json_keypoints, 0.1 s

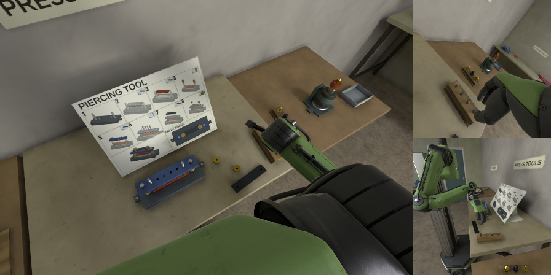R 331 -374 139, 1 -3 -100, 41 -91 3, 23, tips 15 28 125, 24 65 125, 6 66 126, -10 41 66. Base. Camera 112 -26 729, 48 -19 -86, -37 -93 0
{"arm": {"points": [330.7, -370.8, 258.9, 322.7, -354.4, 138.4, 340.1, -393.5, 139.5], "thumb": [15.2, 27.6, 124.6], "index": [23.8, 65.1, 124.9], "middle": [6.5, 65.8, 126.0], "ring": [-10.0, 40.5, 65.8]}, "base": [0.0, 0.0, 0.000]}

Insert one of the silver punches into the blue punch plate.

{"arm": {"points": [332.1, -370.4, 258.7, 324.0, -354.2, 138.2, 341.4, -393.2, 139.3], "thumb": [15.1, 27.6, 124.6], "index": [23.8, 65.2, 124.8], "middle": [6.5, 65.1, 125.5], "ring": [-10.0, 41.0, 65.5]}, "base": [0.1, 0.0, -0.030]}
